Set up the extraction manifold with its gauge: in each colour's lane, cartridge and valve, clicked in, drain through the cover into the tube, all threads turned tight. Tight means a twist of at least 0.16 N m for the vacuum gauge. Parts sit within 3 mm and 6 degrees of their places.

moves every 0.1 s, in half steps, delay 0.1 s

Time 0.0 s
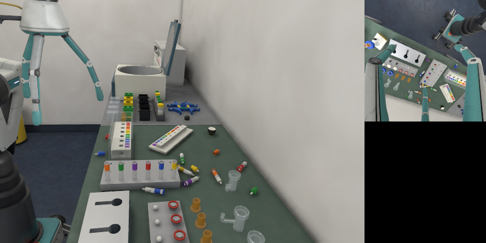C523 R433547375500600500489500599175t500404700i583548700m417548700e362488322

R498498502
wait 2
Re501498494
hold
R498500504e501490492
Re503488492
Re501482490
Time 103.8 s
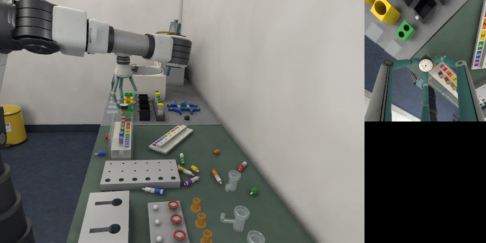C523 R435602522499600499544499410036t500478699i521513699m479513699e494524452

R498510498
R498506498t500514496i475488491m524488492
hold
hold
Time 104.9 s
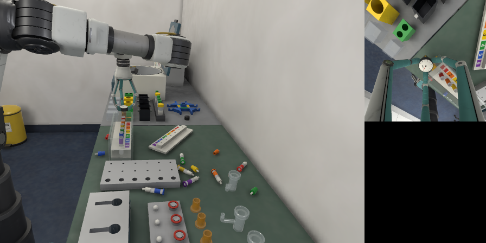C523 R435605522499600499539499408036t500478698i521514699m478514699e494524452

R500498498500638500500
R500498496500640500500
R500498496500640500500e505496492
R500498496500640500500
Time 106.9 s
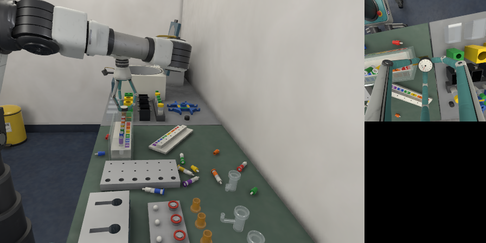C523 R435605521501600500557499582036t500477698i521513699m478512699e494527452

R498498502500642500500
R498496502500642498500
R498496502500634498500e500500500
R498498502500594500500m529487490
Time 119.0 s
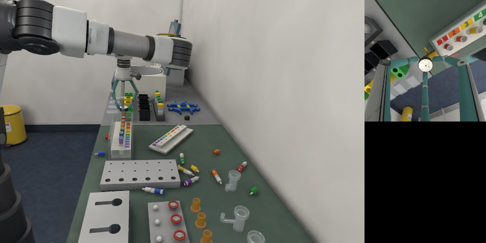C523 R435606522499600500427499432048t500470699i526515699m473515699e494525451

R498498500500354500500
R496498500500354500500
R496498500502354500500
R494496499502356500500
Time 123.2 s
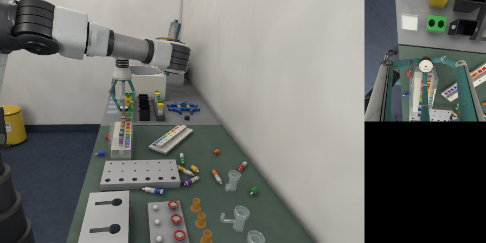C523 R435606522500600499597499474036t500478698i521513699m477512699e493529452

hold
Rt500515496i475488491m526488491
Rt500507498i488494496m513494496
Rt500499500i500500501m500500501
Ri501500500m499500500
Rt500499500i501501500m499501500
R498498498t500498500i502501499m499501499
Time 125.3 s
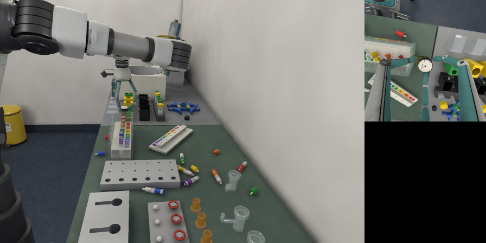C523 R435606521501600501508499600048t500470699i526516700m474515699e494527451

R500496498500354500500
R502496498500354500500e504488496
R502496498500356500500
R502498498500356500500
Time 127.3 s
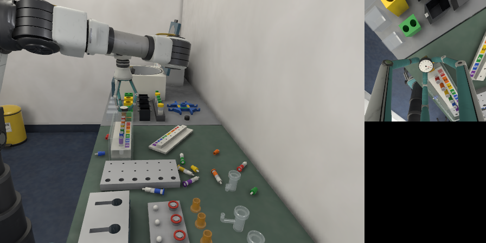C523 R435606522500600498563499422040t500475699i523514700m475514700e493525453

Rt500512496i483490494m517490494
Rt500518494i474485490m526485491
Rt500518494i473484489m527485490
R498496498500530500500i474485490
R500496498500576500500e505492494
R500496498500618500500i473486490
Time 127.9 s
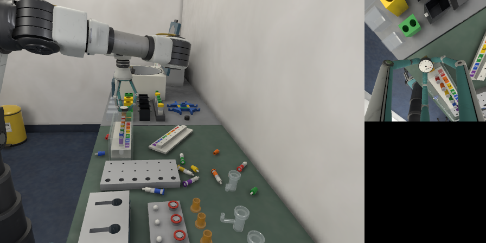C523 R435606522500600498562499422036t500479698i521512699m477513699e493525453

R500496498502638500500
R500496496502644500500
R500496496500646500500
R500496496500646500500
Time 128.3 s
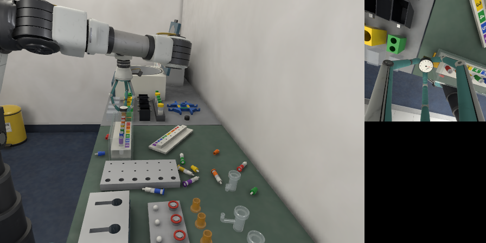C523 R435606522499600499489499401035t500479698i522512699m477513699e494525452

R498496496500646500500
R498496496500646500500i472488490
R496496496500646500500e505498492
R496496496500646500500
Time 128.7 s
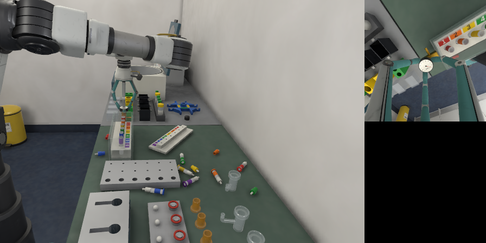C523 R436606522499600500423499436035t500478698i522511699m478513699e494525451

R494496495500646500500
R494496495500646500500
R494496497500646500500
R494496497500646500500e500500500
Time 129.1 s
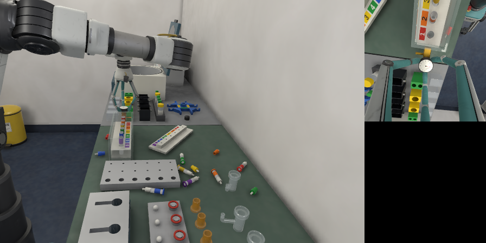C523 R436606521499600501404499528035t500478698i522512699m477512699e495526450

R494496499500646500500i471489490m526487491
R494496499500646500500
R494496501500646500500
R494496501500646500500
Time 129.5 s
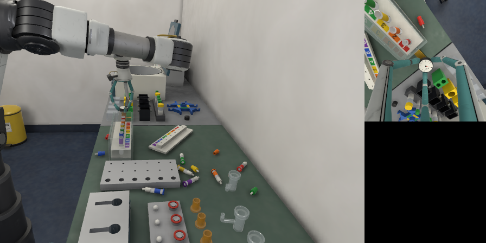C523 R435606521500600501460499592036t500478698i521512699m477512699e494526451

R496496502500648500500
R496496502500648500500e498500504
R496496502500646498500
R498496504500646498500
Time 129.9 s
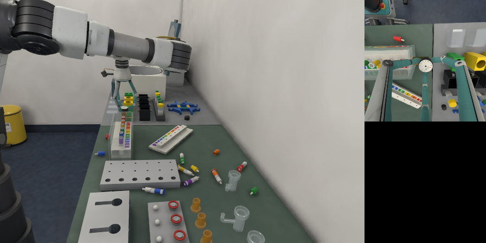C523 R435606521501600500546499589036t500478698i521512699m477513699e494528451

R498496504500646500500
R500496502500646500500
R500496500500646500500
R500496500500616500500
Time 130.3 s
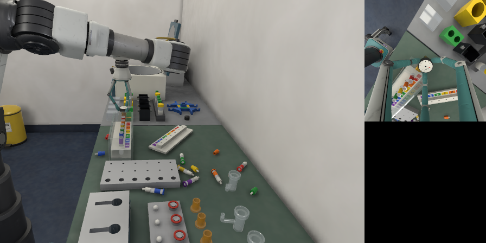C523 R434606522501600499597499522036t500478698i520513699m476512699e493529452

R500496500500568500500
R498496498
hold
R498496498502502500500
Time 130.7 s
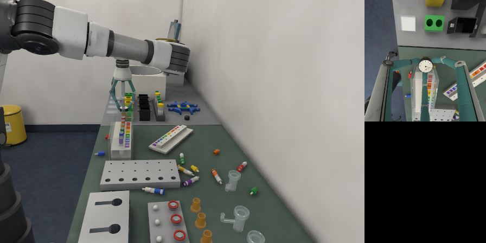C523 R435606522500600498596499472036t500478698i520513699m476512699e493529452

hold
hold
hold
Rt500516495i473487490m528487490
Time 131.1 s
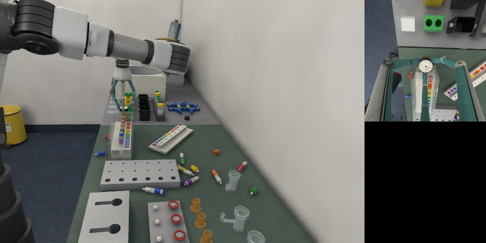C523 R435606522500600499596499471037t500477698i521513699m475513699e493529452

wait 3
Rt500511497i481490494m520491494
Rt500503499i494497498m506497498
Rt500499500i501500500m499500500
R500496498t500499500i501501500m499501500
Rt500498500i501501500m499501500
Rt500498500i502501500m499501500
Rt500497500i503502500m498501500
Rt500498500i502501500
Rt500497500i502501500m500501500
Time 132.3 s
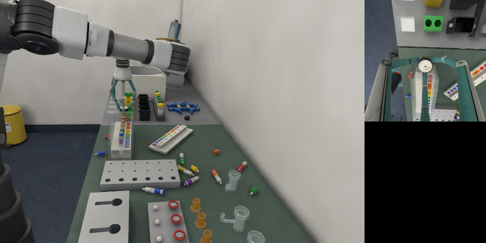C523 R435606522500600499596500471043t500474698i524515699m473514699e493529452

Rt500497501i502500500m501500500
R498498498500490500500m501500500
R496496496500450500500m501500500e502490500
R496496496500406498500t500499500
R496496496500376498500
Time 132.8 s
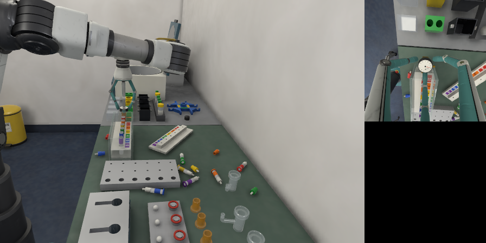C523 R435606522500600499598500479048t500470699i526515699m473515699e493529452

R496498496500366500500
R498498496500364500500
R498498496500364500500
R498498496500364500500
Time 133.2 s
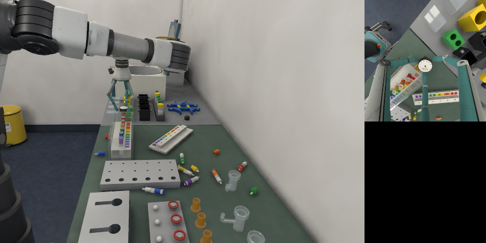C523 R435606522501600500585499553048t500469699i526515699m473515699e493528452

R498498496500364500500
R500496496500364500500e507488493
R500496496500364500500
R500496496500364500500
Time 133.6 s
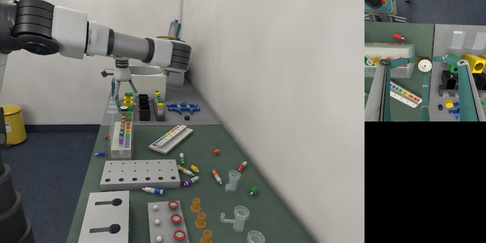C523 R435606521501600501520499598048t500469699i526515699m473515699e494527451

R500498496500362500500
R500498498500362500500
R500498498500364500500
R500496500500364500500
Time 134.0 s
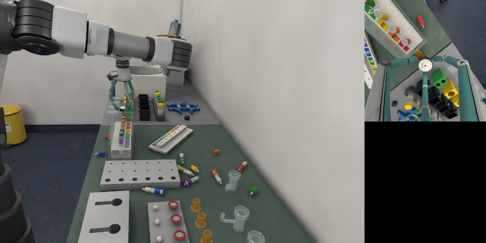C523 R435606521500600501442499581048t500469699i526515699m473515699e494526451

R500496500500364500500e502490498
R500496500500364500500
R500498500502364500500
R500498498500364500500
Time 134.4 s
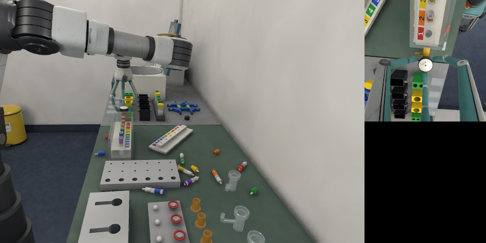C523 R435606522499600501401499513048t500469699i526515699m473515699e494525451

R500498500500362500500
R498496500500362500500
R496496500502374500500t500503500i497498500m503499500
R498496500502414500500t500504500i496497500m504498500
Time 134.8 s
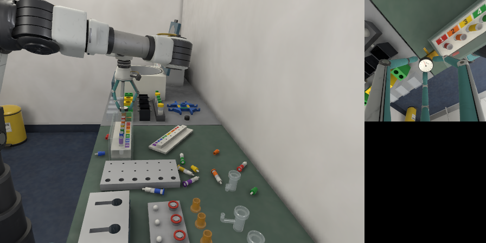C523 R436606522499600499423499436048t500469699i526515699m473515699e494525451

R498498498t500504500i496497500m504498500
R498498498500486500500t500504500i496498500m504497500
Rt500504500i500500499m501500500
Rt500500501i498499499m502500499
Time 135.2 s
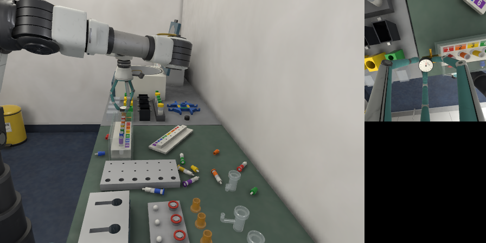C523 R435606522498600500452499412040t500474699i523513700m477513700e494525451

Rt500505498i490494497m510495497
Rt500513496i480488494m519489494
Rt500520493i472484490m527485490
Ri473485490
R498496498500512498500t500518494
R498496498500552498500
R500496496500598500500e505496492
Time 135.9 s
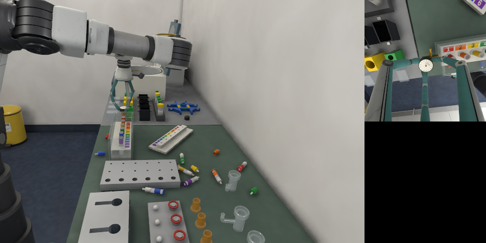C523 R435606522499600499451499413036t500478698i522513699m478512699e494525451

R500496496502628500500
R499496494500640500500
R496496496500642498500
R496496496500644500500
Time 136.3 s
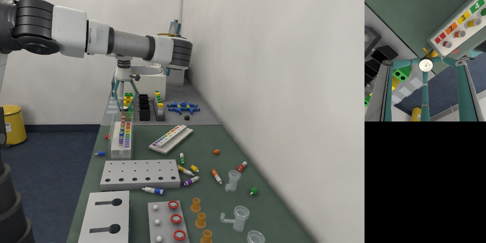C523 R435606522498600500413499451036t500478698i522512699m479512699e494525451

R496496496500644500500e500496500
R496496496500638500500
R494496497500616500500
R494496497500594500500
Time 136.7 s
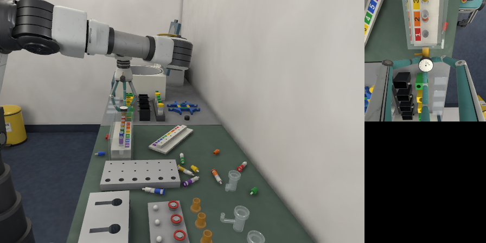C523 R435606521499600501410499544036t500478698i522512699m479512699e494525450

R496496498500580500500i472487490
R496496498500574500500
R496496500500572500500
R494496499500570500500
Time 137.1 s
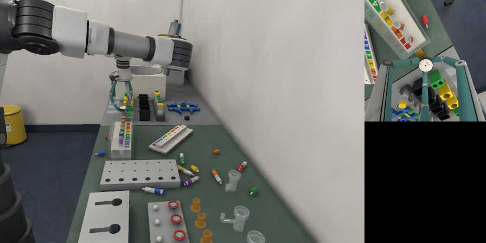C523 R435606521500600501440499580036t500477698i522512699m479512699e494526450

R494496499500570500500
R494496499500568500500
R494496499500554500500t500518495i471490490
R496496500500540500500i470492490m523482490
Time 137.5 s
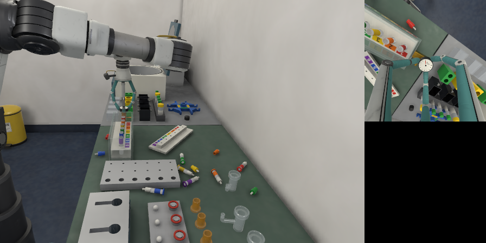C523 R435606521500600501483499599035t500477698i523509699m480514699e494527451

R498496498500490500500t500517495i469494490m522480490
hold
hold
hold
